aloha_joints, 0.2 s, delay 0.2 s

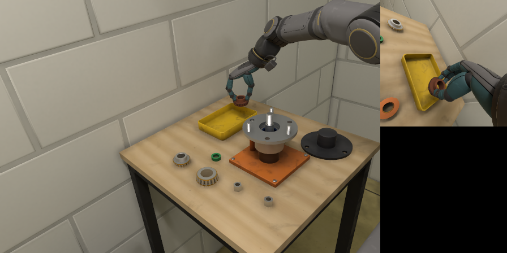R joints 0 44 -25 67 54 54 -69, 632 -68 87, -1 0 -100, 88 47 -1, 24, tips 12 21 104, 20 57 105, 5 58 105. Torso joints 449. Base. Camera 67 562 504, 69 -52 -51, -65 -75 -12
[0.000, 0.764, -0.435, 1.173, 0.934, 0.945, -1.198, 0.29, 0.012, 0.021, 0.104, 0.020, 0.057, 0.105, 0.005, 0.058, 0.105, 0.449, 0.000, 0.000, 0.000]

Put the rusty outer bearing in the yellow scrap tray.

[0.025, 0.815, -0.415, 1.141, 0.955, 0.920, -1.214, 0.11, 0.013, 0.039, 0.099, 0.019, 0.048, 0.103, 0.005, 0.050, 0.102, 0.449, 0.000, 0.000, 0.000]
